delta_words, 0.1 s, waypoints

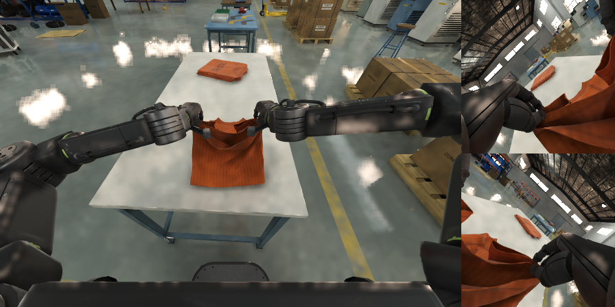R 94 328 415, -6 91 40, -12 -41 91, 0, tips 15 40 102, 19 52 107, 1 49 106, -10 41 102, -23 43 92. L -105 329 408, 4 91 41, -10 41 -91, 0, tips 15 -42 101, 17 -52 106, 3 -46 105, -11 -42 103, -23 -43 92. Base. Head 0 50. Camera 1359, 0 77 64, 100 0 0

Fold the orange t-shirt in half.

R right 0 tipaway 0 open 1t503528482i497474488m502488494r500500500l500500500 L right 0 tipaway 0t503475483i499526488m501510495r500500500l500500500 B514500500 E501500
